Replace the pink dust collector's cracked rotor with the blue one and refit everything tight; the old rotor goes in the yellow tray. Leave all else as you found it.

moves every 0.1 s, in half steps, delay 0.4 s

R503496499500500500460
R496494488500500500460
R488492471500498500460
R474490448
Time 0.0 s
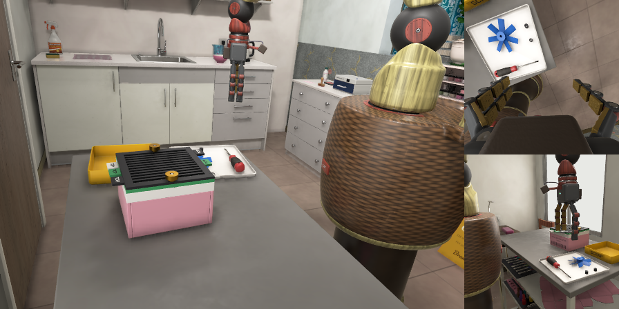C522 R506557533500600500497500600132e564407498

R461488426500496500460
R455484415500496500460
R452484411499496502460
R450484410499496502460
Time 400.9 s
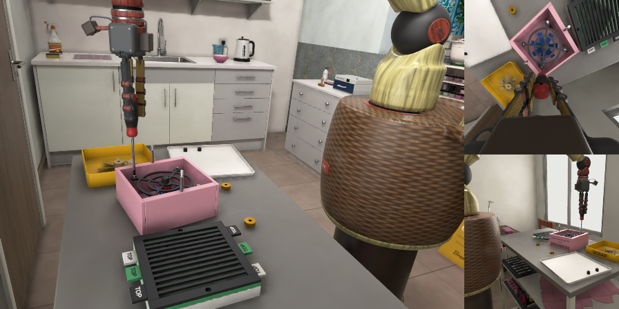C522 R448546432500600500496500400029e536422451

R504504502501608498500
R504504502500618500500
R504504502500620500500
R504504502500620500500
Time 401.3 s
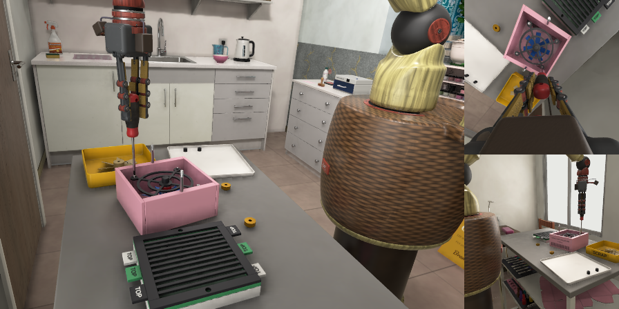C522 R448546432500600500452500412029e536421451

R503504503500622500500
R503504503500622500500
R503504503501620498500
R503504503501620498500
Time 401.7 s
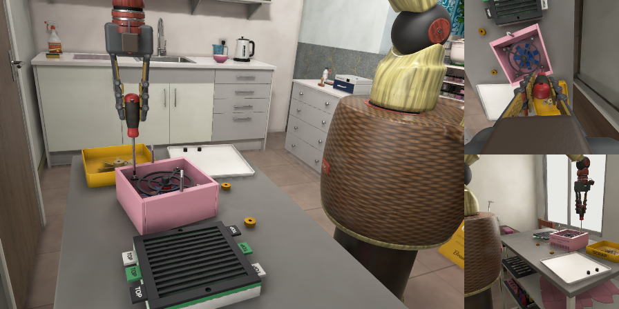C522 R448546431500600500402500480029e536421451

R503504503500620500500
R505504504500620500500
R503504503500622500500
R502504505501622498500
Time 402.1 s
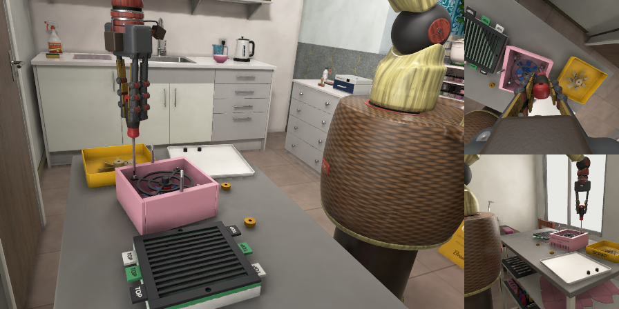C522 R448546431500600500424500564029e536422451

R502504505501616498500
R505504504500588500500
R507504505502556501500
R505504504502542501500
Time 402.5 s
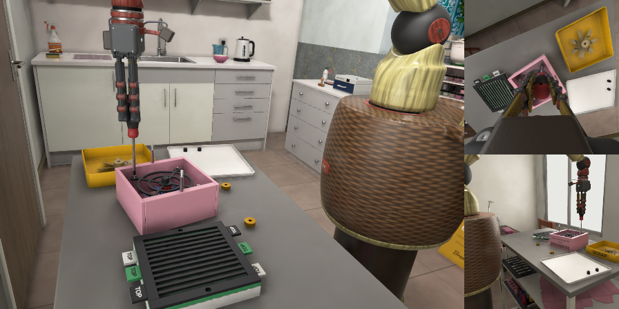C522 R447546431500600500503500600029e536422451

R505504504500542500500
R505504504501542498500
R505504504501546498500
R505504504501572498500
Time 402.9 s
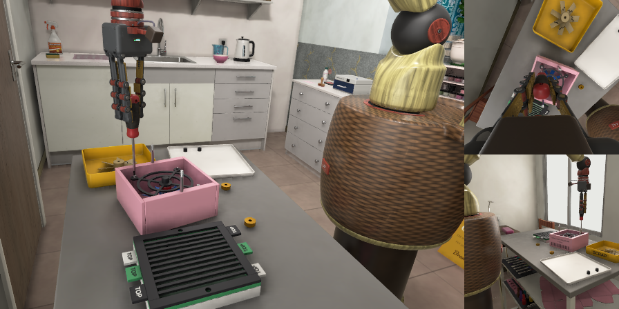C522 R447546432500600500557501582029e536422451

R505504504500602500500
R507506505500618500500
R506506502501620498500
R506506502501620498500
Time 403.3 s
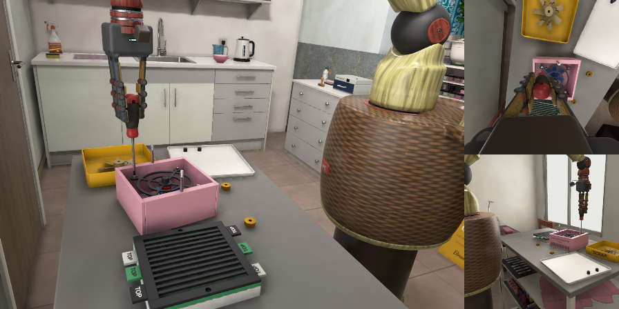C522 R447546432500600499582500557029e536422451

R506506502501622498500
R507506503500622500500
R507506503500612500500
R506506502500570500500
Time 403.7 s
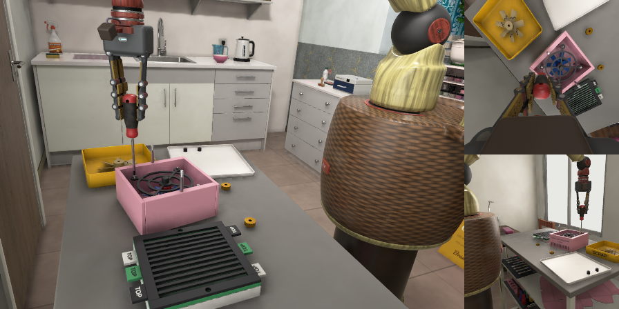C522 R447546432500600500597500475029e536422451

R504506502500526500500
hold
hold
R505498504500490500500
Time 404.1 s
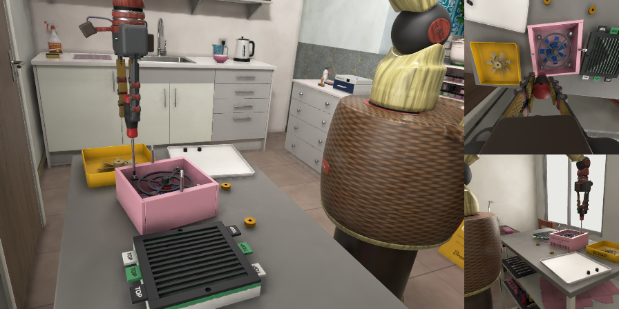C522 R448546432500600500547500412029e536422451

R505490504500474500500
R503490503500438500500
R503490503500404500500
R504494502500388500500
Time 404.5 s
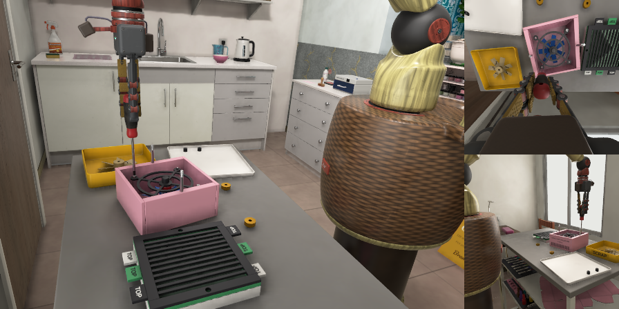C522 R448546432500600500543500410029e536422451

R502496501499384502500
R502496501499382502500
R502496501500382500500
R502496501500384500500
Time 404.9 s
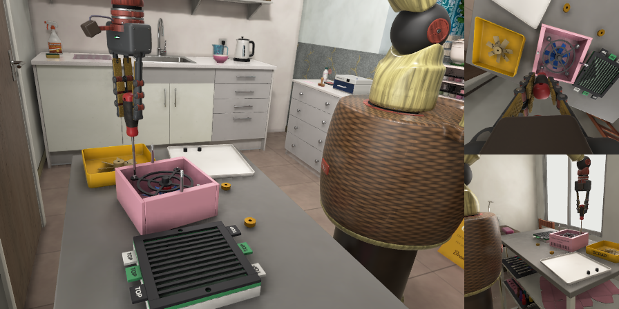C522 R448546432500600500583500445029e537421451

R502496501500384500500
R502496501499384502500
R502496501499382502500
R504496502500382500500
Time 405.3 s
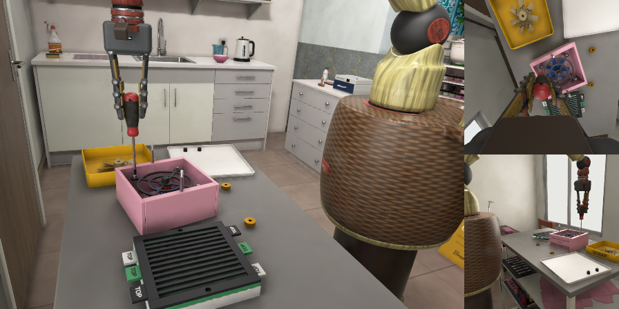C522 R448546432500600500596500530029e537421451

R504494502500384500500
R504496502500384500500
R503496503500382500500
R503496503499382502500
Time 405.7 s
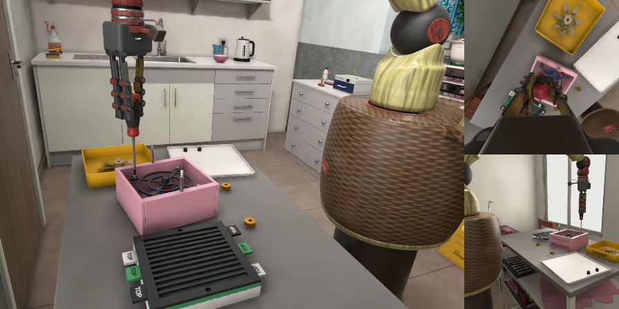C522 R448546431500600500538500592029e537421451

R504496502499384502500
R504496502500384500500
R504496502500382500500
R503496503499382502500
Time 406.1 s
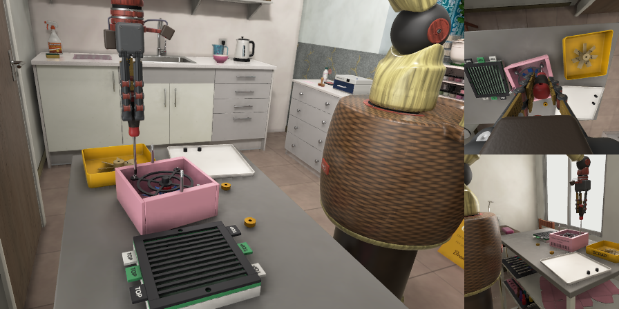C522 R448546431500600500453500588029e537422451

R503496503499382502500
R503494503500384500500
R503496503500392500500
R503504503499432502500
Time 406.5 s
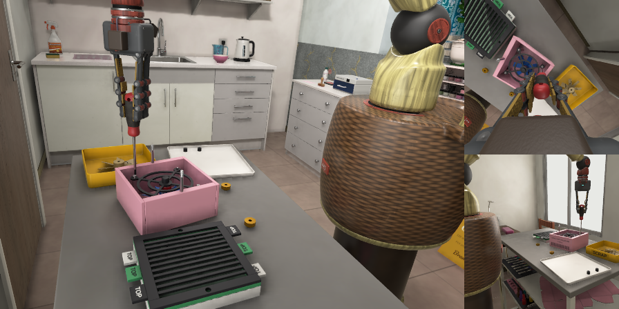C522 R448546431500600500402500520029e537422451

R503510503499474502500
R503508503
hold
hold
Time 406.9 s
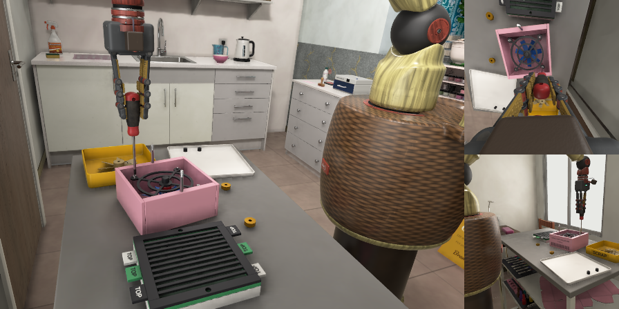C522 R448546432500600500418500443029e537422451

R504506502501552498500
R504506502500602500500
R504506502500620500500
R504506502500620500500
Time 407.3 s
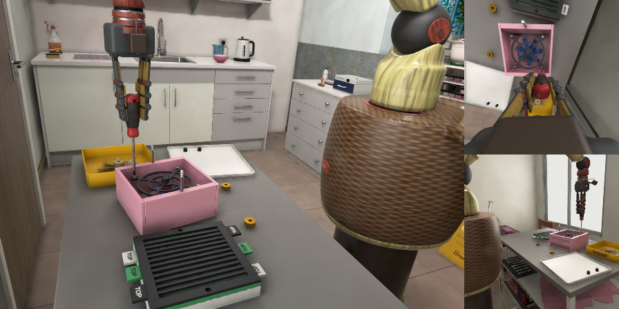C522 R448546432500600500421500438029e537422451

R503506503501620498500
R503506503500622500500
R503506503500622500500
R503506503500622500500
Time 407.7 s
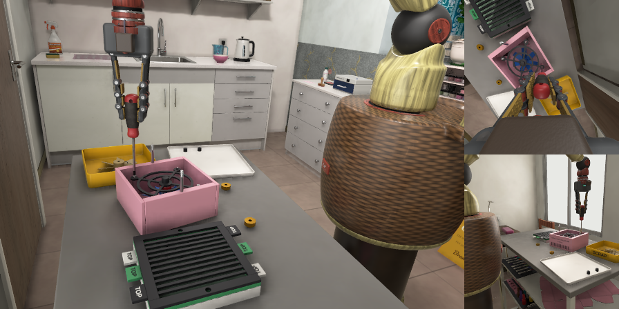C522 R448546431500600500400500504029e536422451

R503506503500622500500
R503506503500622500500
R505506504500622500500
R505506504500622500500
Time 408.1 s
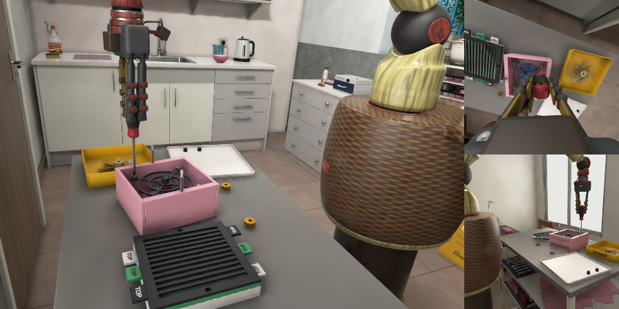C522 R448546431500600500440500580029e536423451

R505506504500620500500
R505506504500620500500
R505506504500622500500
R505506504500622500500
